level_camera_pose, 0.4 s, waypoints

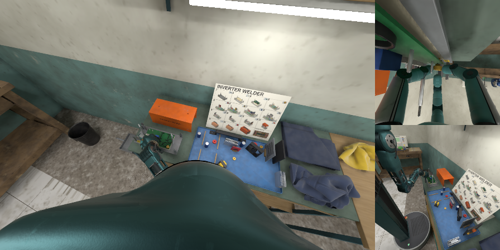R -284 716 354, -67 56 49, -72 -34 -60, 17, tips 0 -19 152, 18 10 152, -9 5 150. Base. Camera 764, 0 84 54, 100 0 0
R429679338433556549428466440017t500500500i500500500m500500500 B500500500

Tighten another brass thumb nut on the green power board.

R429679339449556565414466462000t500514493i483490491m515491491
